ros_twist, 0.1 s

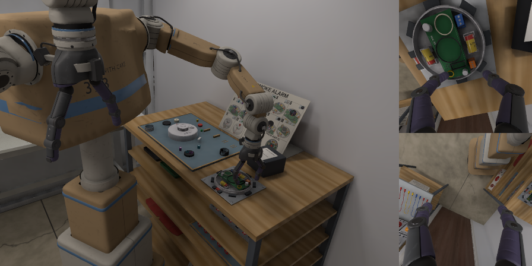R 291 -288 464, 0 0 -100, 0 100 0, 126, tips 0 -74 146, 0 74 147. L 437 309 48, 0 -1 -100, 67 75 0, 66, tips 0 42 146, 0 -41 147. Base. Camera 657 -624 707, -37 81 -45, 90 44 5

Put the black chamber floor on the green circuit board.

right_twist: {linear: {x: 0.000, y: 0.000, z: 0.000}, angular: {x: 0.00, y: 0.00, z: 0.00}}
right_gripper: {position: 0.126}
right_thumb: {thumb_x: 0.000, thumb_y: 0.000, thumb_z: 0.000}
right_index: {index_x: 0.000, index_y: 0.000, index_z: 0.000}
left_twist: {linear: {x: 0.001, y: 0.001, z: 0.028}, angular: {x: 0.00, y: 0.00, z: 0.00}}
left_gripper: {position: 0.066}
left_thumb: {thumb_x: 0.000, thumb_y: 0.000, thumb_z: 0.000}
left_index: {index_x: 0.000, index_y: 0.000, index_z: 0.000}
cmd_vel: {linear: {x: 0.000, y: 0.000}, angular: {z: 0.00}}
